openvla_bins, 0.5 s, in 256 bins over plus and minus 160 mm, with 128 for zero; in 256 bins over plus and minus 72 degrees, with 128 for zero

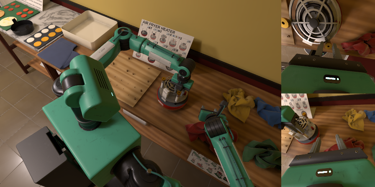R 350 82 913, 23 -29 93, 96 24 -16, 52. L 224 -7 1044, 0 57 82, 85 44 -30, 31. Base. Camera 1887, 1 -58 -81

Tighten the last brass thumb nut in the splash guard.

128 128 128 128 128 128 120 129 128 128 129 67 42 71 128 128 128
